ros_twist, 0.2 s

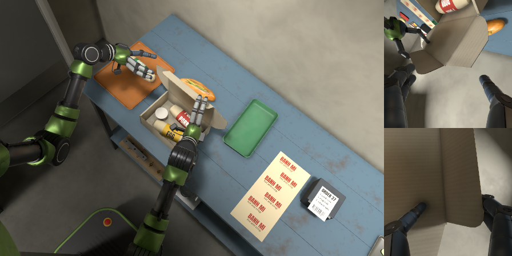R 696 16 1095, 90 40 15, -16 0 99, 83, tips 0 -50 146, 12 51 146, -12 50 146. L 688 267 1102, 51 -82 -25, 70 57 -43, 120, tips 0 69 146, 12 -68 146, -12 -69 147. Base. Camera 233 -238 2071, 35 21 -92, 66 -75 8

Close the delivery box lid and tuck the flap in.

right_twist: {linear: {x: -0.023, y: 0.001, z: -0.069}, angular: {x: 0.00, y: -0.51, z: 0.03}}
right_gripper: {position: 0.082}
right_thumb: {thumb_x: 0.000, thumb_y: 0.000, thumb_z: 0.000}
right_index: {index_x: 0.000, index_y: 0.000, index_z: 0.000}
right_middle: {middle_x: 0.000, middle_y: 0.000, middle_z: 0.000}
left_twist: {linear: {x: 0.058, y: -0.083, z: -0.013}, angular: {x: 0.00, y: 0.00, z: 0.00}}
left_gripper: {position: 0.120}
left_thumb: {thumb_x: 0.000, thumb_y: 0.000, thumb_z: 0.000}
left_index: {index_x: 0.000, index_y: 0.000, index_z: 0.000}
left_middle: {middle_x: 0.000, middle_y: 0.000, middle_z: 0.000}
cmd_vel: {linear: {x: 0.000, y: 0.000}, angular: {z: 0.00}}
